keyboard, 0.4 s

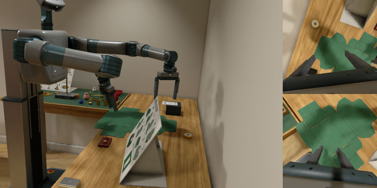R -156 505 1492, 28 94 19, 58 0 -82, 60. L 174 409 1459, -4 100 0, -91 -4 -40, 128. Base. Camera 610, 1 26 97, 100 -6 0

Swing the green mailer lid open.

L> d40 f73 w40 e25 j1
